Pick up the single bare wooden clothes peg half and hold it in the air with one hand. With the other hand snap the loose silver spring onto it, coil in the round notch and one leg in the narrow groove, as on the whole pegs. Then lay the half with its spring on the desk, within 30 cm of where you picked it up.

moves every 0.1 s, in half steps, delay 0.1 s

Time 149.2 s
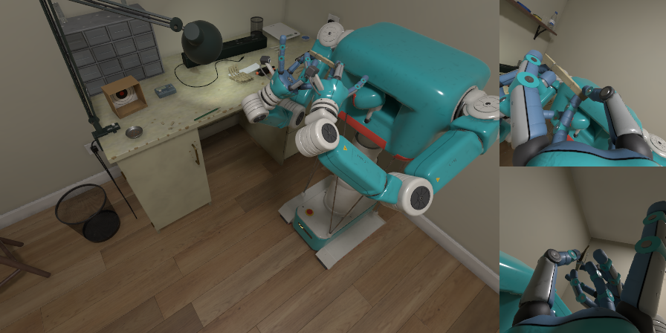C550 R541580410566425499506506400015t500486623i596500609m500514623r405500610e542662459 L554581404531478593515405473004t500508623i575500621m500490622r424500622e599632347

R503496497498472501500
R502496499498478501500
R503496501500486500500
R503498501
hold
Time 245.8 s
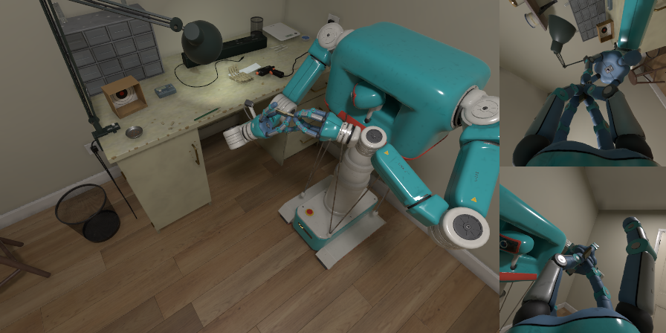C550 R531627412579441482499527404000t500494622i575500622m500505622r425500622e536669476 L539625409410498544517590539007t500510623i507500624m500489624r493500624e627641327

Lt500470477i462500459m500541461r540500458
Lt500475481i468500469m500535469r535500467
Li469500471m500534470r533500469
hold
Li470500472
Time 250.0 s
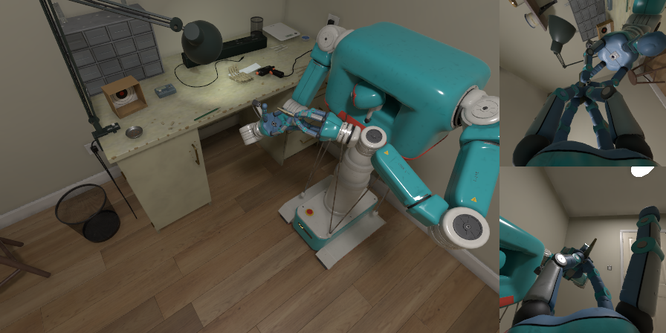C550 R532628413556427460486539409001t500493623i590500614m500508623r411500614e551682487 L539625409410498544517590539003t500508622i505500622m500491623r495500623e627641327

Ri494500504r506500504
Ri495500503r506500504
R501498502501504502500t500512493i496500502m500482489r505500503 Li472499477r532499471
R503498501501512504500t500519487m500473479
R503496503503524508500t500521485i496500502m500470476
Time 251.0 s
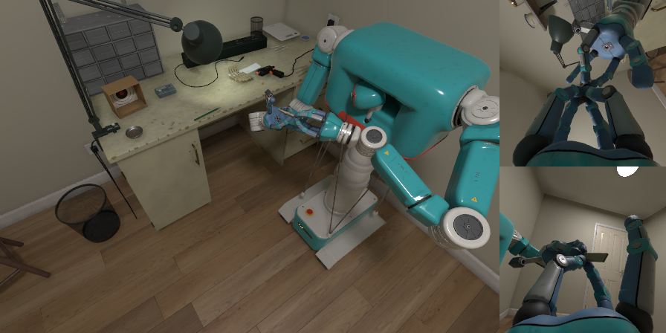C550 R533627413538437432441540430000t500498621i577500621m500507623r422500621e562688497 L539626409410498544517591539003t500508622i505500622m500491623r495500623e627641327

R507498506504558516500 Lt500473477i469499472m500539460r535499466
R508498504504558518500r500500499 Lt500470473i466499466m500541454r538499459
R507498502504558518500 Lt500469470i463499462m500543449r541499452
R505500502502554518500t500515489i499500500m500469473r500500499 Li464499463r541499452
R503500503501546515500 Lt500469470i464499462r541499451
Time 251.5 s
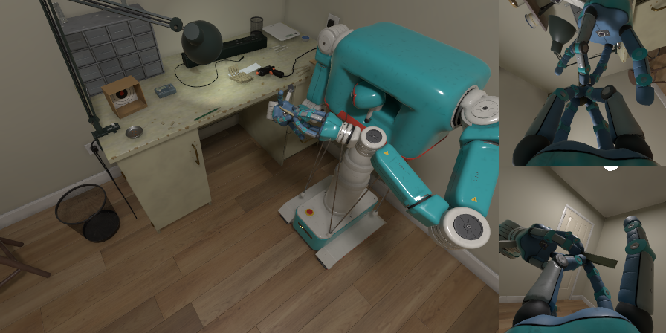C550 R534627414508443418409530470000t500497621i576500622m500508624r424500621e578691502 L539625409410498544517591539002t500507621i505500622m500491623r494500623e627641327

R503500501502536510500 Li464499463m500543448r541499452
R500498500503524508500 Li464499463r541499451
Rt500514491m500467471r501500501 Li464499464r541499452
R498500501 Lt500469471i464499464r541499452
Li464499464r541499451
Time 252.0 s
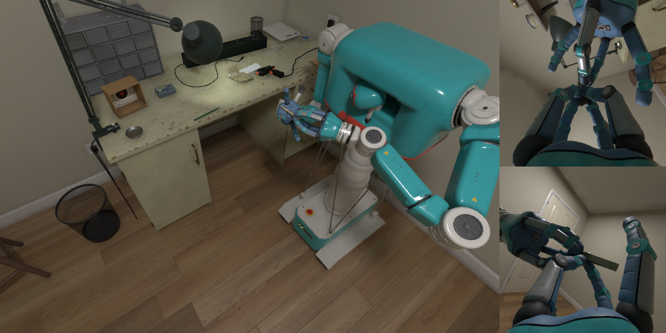C550 R535627414497444417404525486000t500497621i575500622m500509624r424500621e584691502 L538625409410497544517591539002t500507621i505500622m500491623r494500624e627641327

Li464498464r541499451
Rm500466470 Li464498464r541499451
Li464498464r541499451
R498500501504502500500 Li464498465r541499451
R496500501513498501500 Li465498465r541499451
R495498504525490504500t500513492m500465469 Li465498465r541499451
R493498505536484504500 Li465498465r542499450
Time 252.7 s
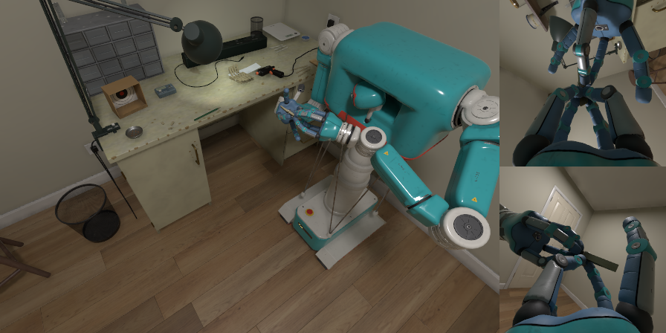C550 R535627414502452412405525484000t500497621i575500622m500509624r425500622e576691506 L539625409410497544517591539002t500507621i505500622m500491623r494500624e627641327

R493498505536484506500 Li465498465r542499449
R492500503529488504500 Li465498465r542499449
R494500502520494501500 Li465498465m500543447r542499449
Rm500466468 Li465498465r542499449
R499502503503502501500 Li465498465r542498449
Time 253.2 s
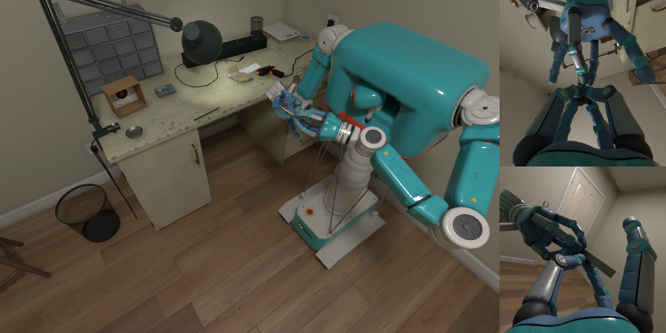C550 R534627415513471405406528478000t500496622i575500622m500508624r425500622e560688511 L538625409410498544517590539002t500507621i505500622m500491623r494500623e627641327

Li465498466r542498449
Li465498466r542498449
Li465498466r542498449
Rm500465467 Li465498466r542498449
R496502501503504503500 Li465497467r542498449
R497502503508506504500 Li465497467r542498449
R498504505510506503500 Li465497466r542498448
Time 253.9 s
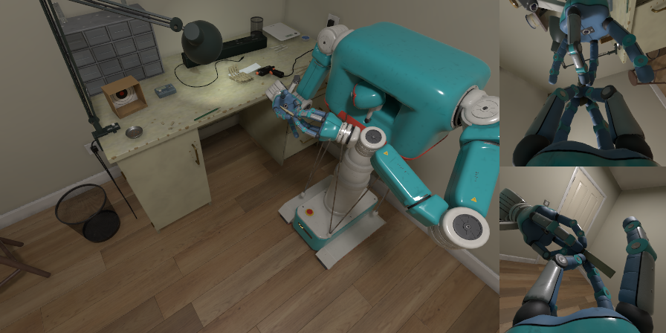C550 R534627415513473404406527480000t500496622i575500622m500508624r425500622e560688511 L539626409410498544517590539002t500507621i505500622m500491623r494500623e627641327

R498506507508506505500 Li465497466r542498448
R498506505508506504500 Lt500470472i465497467m500543446r542498448
Li465497467r542498448
Rt500507496m500475476 Lt500471474i467497470m500542450r539498454
Rt500502500i499500501m500483486r501500500 Lt500475480i473496479m500539460r534497466
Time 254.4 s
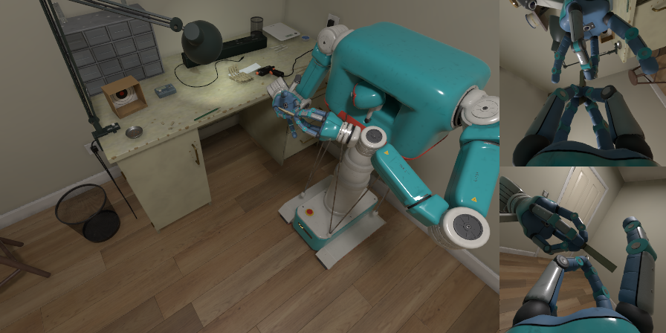C550 R534629416511478403405526484000t500499620i575500622m500501620r425500622e559688513 L539625409410498544517591539002t500507621i505500622m500491623r496500623e627641327

Rt500501500m500488490 Lt500477482i475496482m500538462r532497469
Li475496482r533497469
Ri501500500m500487490r499500500 Li475496481r533497469
Ri501500500 Li474496481m500538461r533497469
Li474496481r533497469
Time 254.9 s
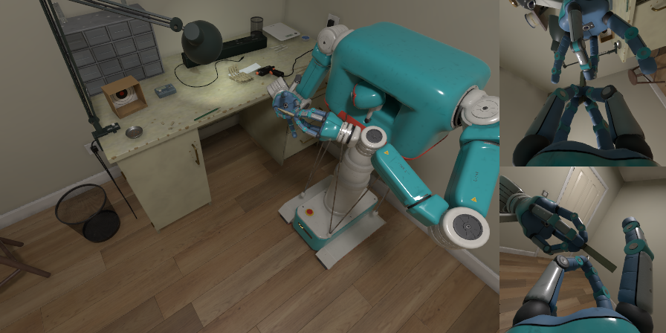C550 R534629416510478403405526484000t500499620i575500622m500502620r425500622e559688513 L539625409410498544517591539003t500508621i506500623m500491623r496500623e627641327

R503506508 Li475496481r533497469
R508522521e529506526 Li475496481r533497469
R515536535501500497500e548508542 Li475496481r533497469
R523544545502498489500 Li475496481r533497469
R528552558503494480500 L502496499i475496481r532497469
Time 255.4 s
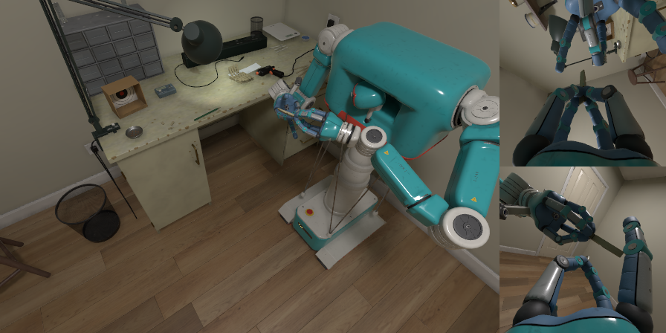C550 R536636422510479403406530484000t500499620i576500622m500502620r425500622e568689521 L539625409410498544517591539003t500508621i506500623m500491623r496500623e627641327

R529562579507494474500 L500492496498502501500i475496481r532497469
R526564595512494470500 L500486494494506502500i475496481m500538460r532497469
R522558605516494468500e580468594 L498482490493508505500i475496481r532497469
R508550608518494468500i501500499m500485489 L496478484491512505500i475496481r532497469
R495542613522496468500t500503498m500482486 L496472478489514506500i475496481r532497469
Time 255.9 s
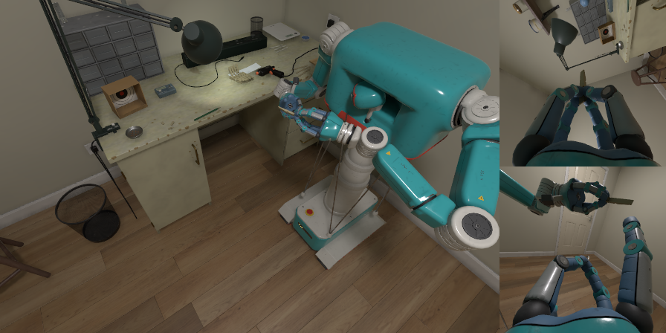C550 R542652445510486401417554484000t500499620i576500622m500502620r425500622e586685541 L538623407412497548516592535003t500508621i506500623m500491623r496500623e628637325

R483534615528496473500t500506497i500500499m500480484 L496468478488514507500i475496481r532497469
R471526613532498476500t500508496m500478481 L494468479488514509500i475496481r532497469
R458520611536500476500t500509494m500476478 L494468477488516509500i475496481r532497469
R448516609541502478500t500511493m500474475 L494470477488516509500i475496481r532497469
R438512604544504482500 L496470478490514508500i475496481m500539459r532497469
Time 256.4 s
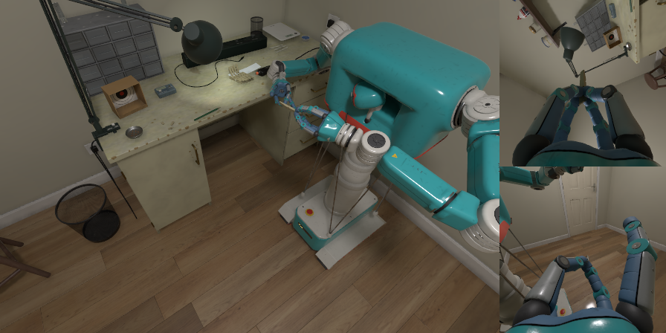C550 R533662480511517402436576506000t500500620i575500621m500502620r425500622e589663570 L537614400421497561513597521003t500508621i506500623m500491623r496500623e632619319

R430512598546506485500t500509494i500500501m500476478 L496468478490514508500i475496481r532496470
R423512592550508490500t500506496i499500501m500478481 L494468479489516510500i475496481r532496470
R417512586553508493500t500501500m500485489r501500500 L492470479489516510500t500477482i475496481r532496470
R412516579556508494500m500486490 L492472479491514510500i475496481r532496470
R409520570558508496500 L494468479491514510500i475496482r532496470
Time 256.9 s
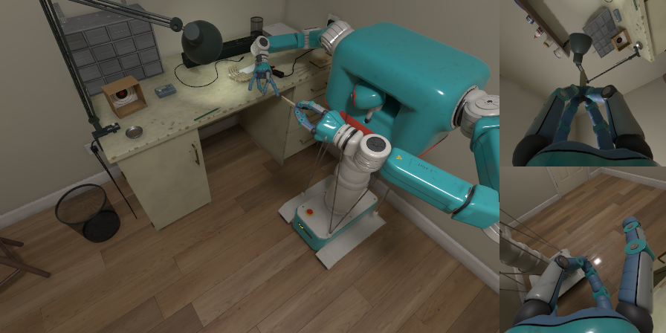C550 R512667505508559420446570546000t500499621i575500622m500502621r426500622e571640583 L535606395431497572506599510003t500508621i506500623m500491623r496500623e633609318

R409524559558506500500t500503499m500483487r499500500 L494468479491514510500i475496481r532496470
R408530551559506504500t500505497m500480484 L492470479491516510500i475496481r532496470
R409536542559506504500t500507495i501500500m500478481 L493470481492516512500i475495481m500539458r532496470
R410540533560504506500t500509494m500476478 L493468481492514512500i475495481r532496470
R418540526554502508500t500511493m500474476 L493470481493514511500i475495481r532496470
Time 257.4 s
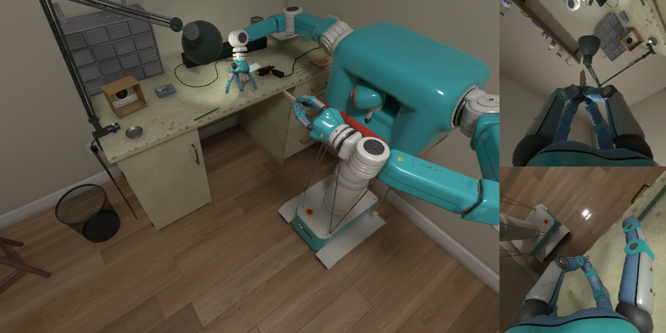C550 R487677519505593463449534579000t500500620i576500622m500501620r424500622e545619578 L533598389442497581497600501003t500508621i506500623m500491623r496500623e631602319

R427538523548502508500t500511492m500473474 L493472481493514511500i475495481r532496470
R440536518541502506500e445528456 L494474483495512510500i475495482r532496471
R451532512534502505500e458554462 L495474487495512510500t500477483i475495482r532496471
R465526504525500504500e466544466 L497478491495510508500i475495482r532496471
R483510500t500508495m500477480 L497484492498506505500i475495481r532496470
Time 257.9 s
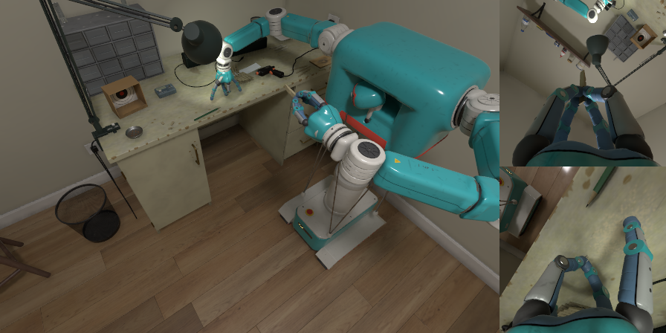C550 R471687525501600497449503586000t500499620i576500622m500501620r425500622e531620568 L531592385452497588488599497003t500508622i506500623m500491623r496500623e627601320

R497500499503500501500t500502499m500485488r501500500 L500488496500504504500i475495481m501539457r532496470
Rt500501500m500487490 Li475495481m501539457r532496470
L500496500i475495481m501539457r532496470
Rm500486490 L500498500i475495481m501539457r532496471
Rr499500500 Li475495481m501539457r532496471
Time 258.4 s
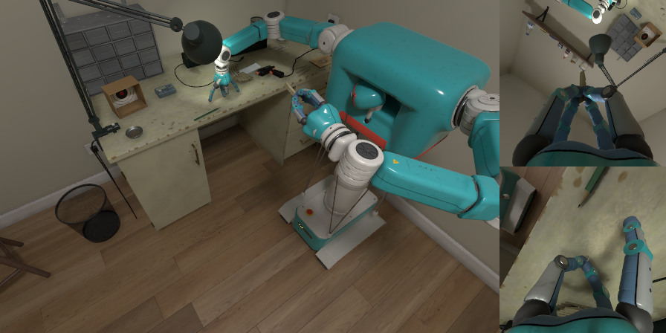C550 R470688524500600500449500586000t500499621i576500622m500502621r426500622e529623566 L531591384454496589486599497003t500508622i506500623m500491623r496500623e626600321

R502498499 Li475495481m501539457r532496471
R502502499 Li475495481m501539457r531496471
R502506499 Li475495481m501539457r531496471
R501508502 Li475495481m501539457r531496471
R501508502 Li475495481r531496471
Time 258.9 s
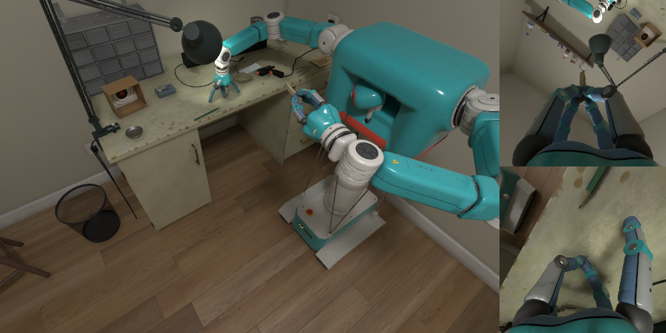C550 R470689524500600500449500586000t500498621i576500622m500502621r425500622e529623566 L531591384454496589486599497003t500508622i506500623m500491623r496500623e626600321

R501506502 Li475495481r531496471
R502504499 Li475495481m501539456r531496471
R502502499 Li475495481m501539456r531496471
Li475495481m501539456r531496471
R501500502 Li475495482m501539457r531496472
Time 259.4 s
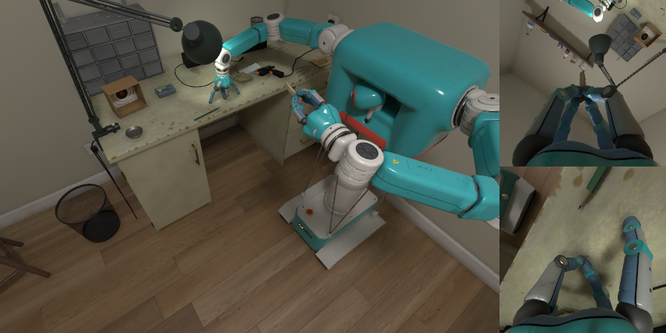C550 R470691524500600500449500586000t500498621i576500622m500502621r425500622e529625566 L531591384454496589486599497003t500508622i506500623m500491623r496500623e626600321

R501502502 Li475495482m501539457r531496472
Rt500503498m500484488 Li475495481m501539456r531496471
R501498502t500506497m500481485 Li475495481m501539456r531496471
Lt501476482i475495481m501539456r531496472
Lt501476482i475495481m501539456r531496472
Rm500481484 Lt501476482i475495481m501539456r531496472
